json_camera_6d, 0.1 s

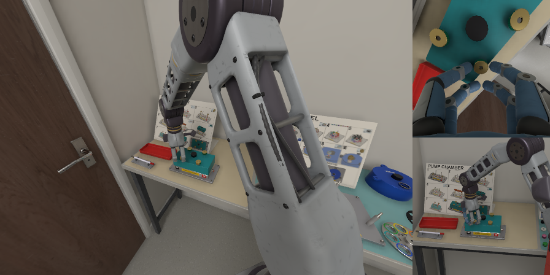R -132 95 667, 0 84 55, 28 53 -80, 28, tips 18 -22 146, 18 22 146, -18 9 143, -18 -10 143. Base. Head -18 33. Camera 541, 0 -84 -54
{"arm": {"position": [-0.132, 0.095, 0.667], "rotation": [0.959, -0.156, 0.237, 0.283, 0.525, -0.802], "gripper": 0.028, "thumb": [0.018, -0.022, 0.146], "index": [0.018, 0.022, 0.146], "middle": [-0.018, 0.009, 0.143], "ring": [-0.018, -0.010, 0.143]}, "base": [0.000, 0.000, 0.000], "head": [-0.319, 0.574]}

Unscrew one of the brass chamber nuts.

{"arm": {"position": [-0.132, 0.091, 0.672], "rotation": [0.999, 0.018, -0.032, -0.037, 0.547, -0.836], "gripper": 0.030, "thumb": [0.018, -0.023, 0.146], "index": [0.018, 0.023, 0.147], "middle": [-0.018, 0.018, 0.145], "ring": [-0.018, -0.018, 0.145]}, "base": [0.000, 0.000, 0.000], "head": [-0.316, 0.574]}
